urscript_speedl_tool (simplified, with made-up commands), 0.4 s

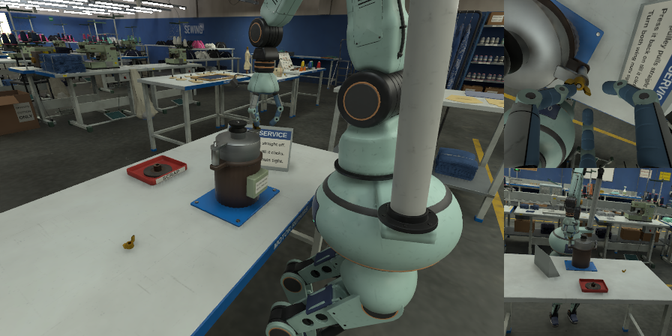R 39 232 828, 0 100 -1, 57 1 82, 44, tips 0 -27 145, 27 16 147, -28 16 147. Base. Camera 467, 1 44 90, 100 -3 0

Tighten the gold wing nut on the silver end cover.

speedl(in_tool([-0.048, 0.003, 0.001, 0.00, 0.00, 0.00]), a=5)
rq_move(152)
set_thumb([0.000, 0.008, 0.002])
set_index([0.000, 0.000, 0.000])
set_middle([0.000, 0.000, 0.000])
set_base([0.002, 0.000, 0.002])
